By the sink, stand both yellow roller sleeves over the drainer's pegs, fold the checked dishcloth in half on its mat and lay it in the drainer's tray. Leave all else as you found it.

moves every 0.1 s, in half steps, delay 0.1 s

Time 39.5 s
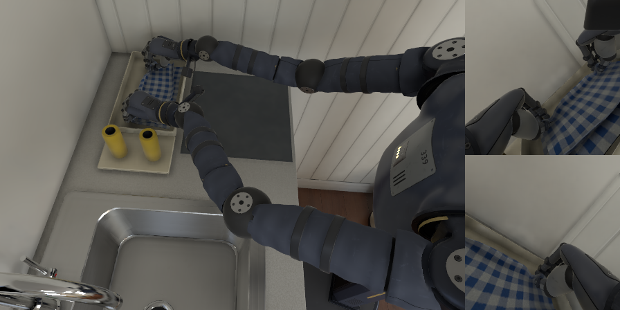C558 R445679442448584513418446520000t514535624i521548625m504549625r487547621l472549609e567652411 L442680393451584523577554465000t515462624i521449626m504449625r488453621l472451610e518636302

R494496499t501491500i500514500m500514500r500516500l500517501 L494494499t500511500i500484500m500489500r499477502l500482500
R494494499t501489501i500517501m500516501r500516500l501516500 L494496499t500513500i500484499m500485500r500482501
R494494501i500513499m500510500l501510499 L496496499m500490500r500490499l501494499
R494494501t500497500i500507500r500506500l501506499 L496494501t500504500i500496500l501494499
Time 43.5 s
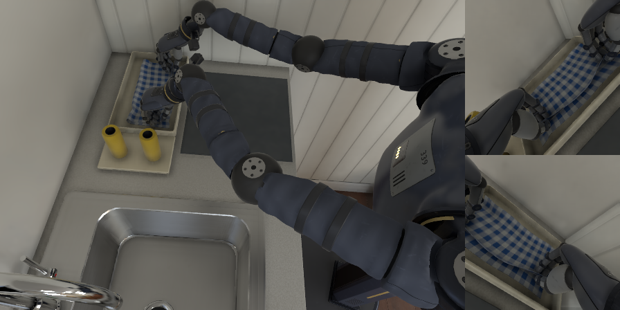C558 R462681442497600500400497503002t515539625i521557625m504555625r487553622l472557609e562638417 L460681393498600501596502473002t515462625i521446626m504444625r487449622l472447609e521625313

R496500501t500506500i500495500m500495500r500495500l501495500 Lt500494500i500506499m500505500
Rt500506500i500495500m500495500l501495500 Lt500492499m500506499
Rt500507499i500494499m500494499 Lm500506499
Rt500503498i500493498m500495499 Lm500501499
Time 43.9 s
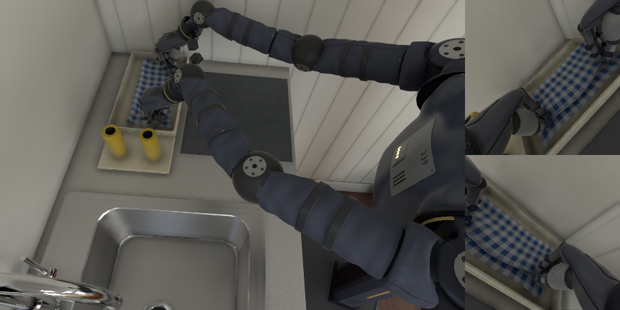C558 R462681442497600500400497503000t515541626i521554626m504552626r487547622l472551609e561637417 L460681393498600501596502473000t515461626i522448626m504449626r487453622l473451609e521624314

Rt501510497i499495498m500497498 Lt500488496i499508497m500502499
R502500500t501515496i499494498m501497498 L500498500t501484494i498510496m500503498
R506496499t501520494i499492497m501496497 L504496497
R512494498 L509494496
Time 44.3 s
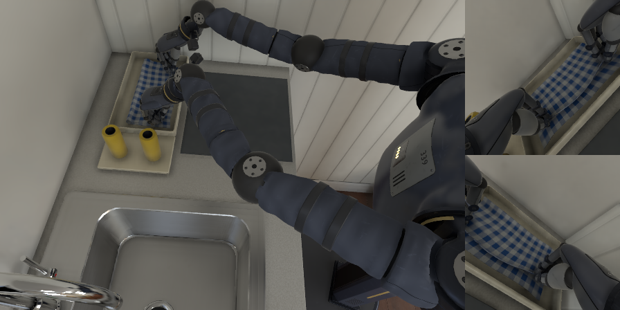C558 R462681442497600500400497503000t515541626i521553626m504551626r487547621l473549609e561638417 L460681393498600501596502473000t515459625i521448626m504450625r487453622l473451609e521624314

R517494495 L515496495t501485495
R521498494 L519498493
R523498494 L519498493
R519500494 L513500494
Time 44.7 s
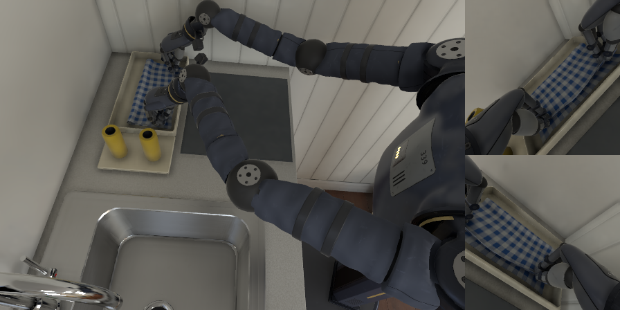C558 R466680441497600500400497504000t515543625i522553626m504551626r487547621l473549609e565642419 L463680392497600501596503473000t515459625i521448626m503450625r487453622l473451609e519625310

R511502496 L509502496
R506500499 L506502497
hold
hold
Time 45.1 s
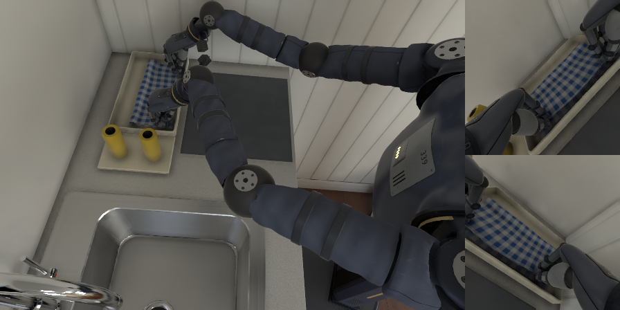C558 R468680441497600500400497504000t515543625i522553626m504551626r487547621l473549609e568646420 L465680391498600501596503473000t515459625i521448626m503450625r487453622l473451609e518626308

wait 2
Rt501513496i499494498m500497498r500503501l499502501 L498498500t501488496i500508497m501500499r500498500l499498501
R498498498t501497499i499506500m500508500r499511501l498511502 Lt500503499i501495500m500489501r500489501l498489502
R496498499t501483500i499516501m500521501r499522502l498524501 L498498500t500518500i500484501m500483501r499478502l498476501
R496498501t501479500i499519500m500523501r499526500l500526499 L496498501t500522500i500477499m500480501r500473500l500474499
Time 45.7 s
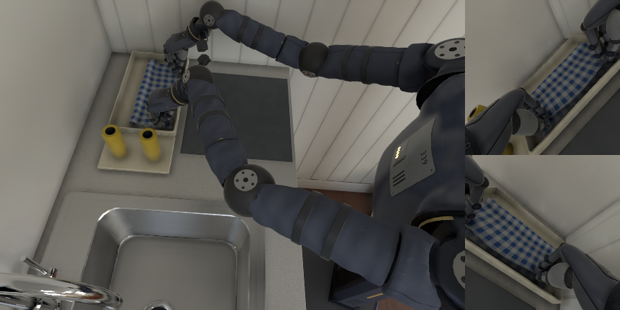C558 R468680441497600500400497503000t515543625i522554626m504553626r487550622l472552610e568645420 L464680391498600501596502474000t515459625i521446626m504448625r487450622l472448610e518626308

R496496501t500477499i499515499m500516499r501520499l502517498 L496496501t500521499i499479499m500487499l502483499
R496494501t499484499i500510498m500508498r501510498l502508499 L496492501t500511499i500490499m500489499r501490498l502492499
R500488500t499485499m500503499r501503499l501503500 L500486500t500509500l501497499
R504476501t499487500i500503500l500502500 L502476500t500508500
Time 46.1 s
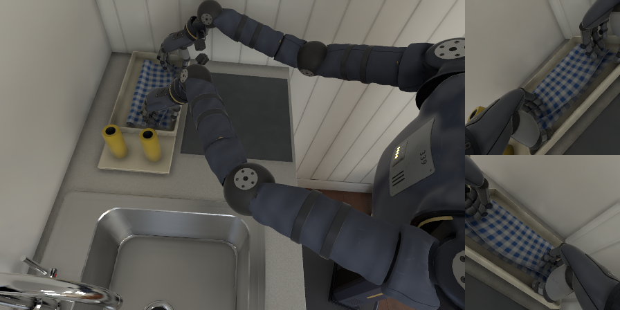C558 R466679440497600499400497503034t516525624i521573626m504575625r487576622l472577609e567644419 L463680391498600501596502473038t515478624i521423625m504428625r487424622l472423610e518625308

R506460501t499489500 L504460499t500507500
R510446500t500490500 L510446498e488470490
R522438496500500502500t500499500 L520436498500500502500t500499500e484460480
R533434492t500504501 L532434498e484454477
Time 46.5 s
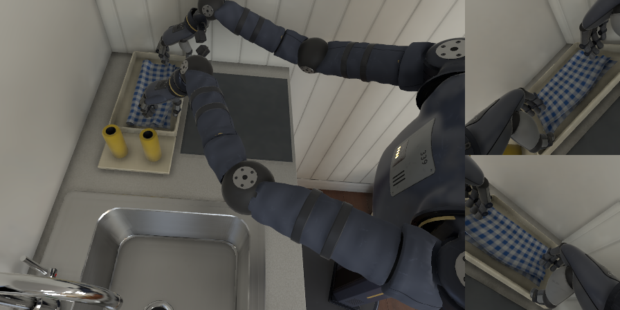C558 R467671441497600500400497504049t514512624i521576626m504576625r487577621l472579609e567642421 L464672391498600501596502473048t515486624i521424626m504424625r487423621l472421609e516621307

R555442488501500504500t500506501 L554440496501500504500t500497500e483460473
R570448483499500508500 L572448495501500506500e485474472
R580452482499500508500 L581452496501500508500e489476482
R580452482499500506500 L579454496501500508500
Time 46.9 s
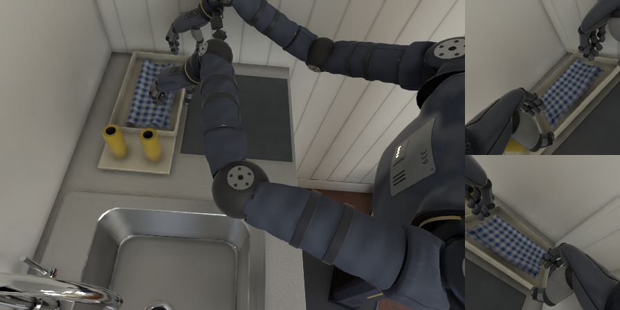C558 R476660439494600501400494504045t515516625i521576626m504576625r487577621l472579609e576647426 L473660391495600502596506473045t515484624i521424626m504424625r487423621l472421609e512613302

R570458483499498506500 L568458496501500506500
R554468486499498504500 L556466496501500504500
R531482490 L532480498
L510494500500500500500
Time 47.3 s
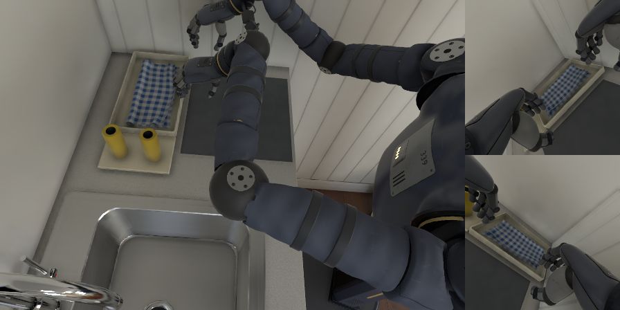C558 R493650435488599501401488503044t515517625i521576626m504576625r487577621l472579609e586652431 L490650390488599503596512474045t515483624i521424626m504424625r487423621l472421609e511609300

hold
hold
R500500500500500500500
hold
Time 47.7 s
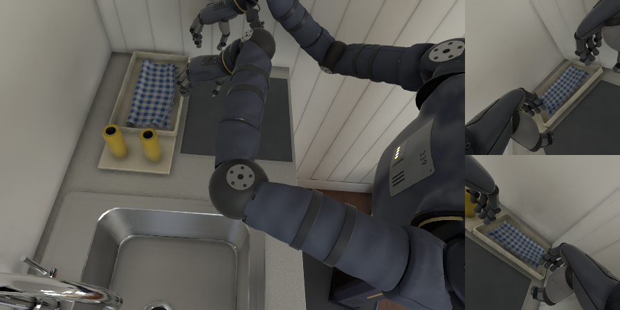C558 R494649434488599500401488503044t515517625i521576626m504576625r487577621l472579609e587652431 L491649390488599503596512474045t515483624i521424626m504424625r487423621l472421609e511609301

hold
L502500500
hold
hold
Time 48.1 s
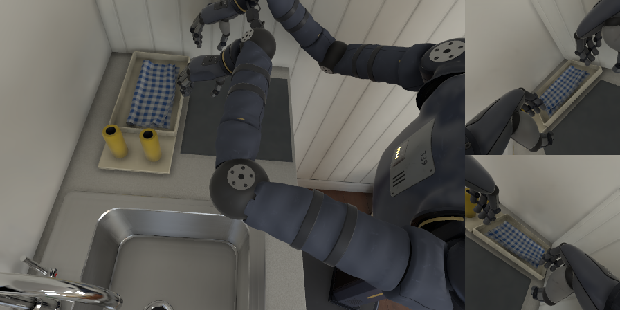C558 R494649434488599500401488503044t515517625i521576626m504576625r487577621l472579609e587652431 L491649390488599503596512474045t515483624i521424626m504424625r487423621l472421609e511609301

hold
hold
hold
hold
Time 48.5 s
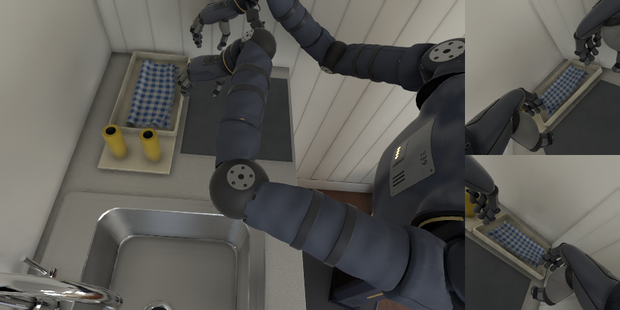C558 R494649434488599500401488503044t515517625i521576626m504576625r487577621l472579609e587652431 L491649390488599503596512474045t515483624i521424626m504424625r487423621l472421609e511609301

hold
hold
hold
hold
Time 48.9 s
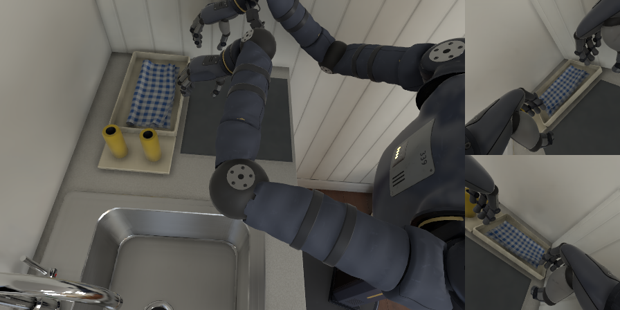C558 R494649434488599500401488503044t515517625i521576626m504576625r487577621l472579609e587652431 L491649390488599503596512474045t515483624i521424626m504424625r487423621l472421609e511609301

done
